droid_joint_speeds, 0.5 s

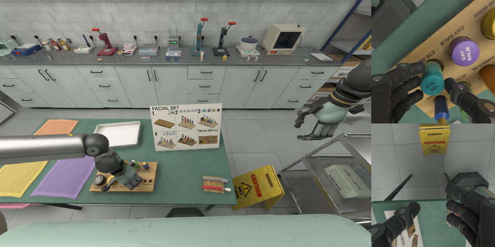R joints -7 123 5 115 -71 28 -57, 410 -468 356, 1 0 -100, -100 -1 -1, 36, tips 0 -28 145, 23 26 146, 0 26 146, -23 26 146. L joints 85 62 -118 134 -63 -25 21, 325 256 86, 4 -5 -100, 70 71 -1, 30, tips 0 24 146, 23 -20 146, 0 -25 147, -23 -20 147. Torso joints 841. Base. Camera 131 -2 743, 64 -2 -77, -2 -100 0

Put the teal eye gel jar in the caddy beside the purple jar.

[0.00, 0.00, 0.00, 0.00, 0.00, 0.00, 0.00, 0.71, 0.000, 0.000, 0.000, 0.000, 0.000, 0.000, 0.000, 0.000, 0.000, 0.000, 0.000, 0.000, -0.05, 0.00, -0.03, 0.06, 0.03, -0.22, 0.02, 0.88, 0.000, 0.000, 0.000, 0.000, 0.000, 0.000, 0.000, 0.000, 0.000, 0.000, 0.000, 0.000, 0.000, 0.000, 0.000, 0.000]
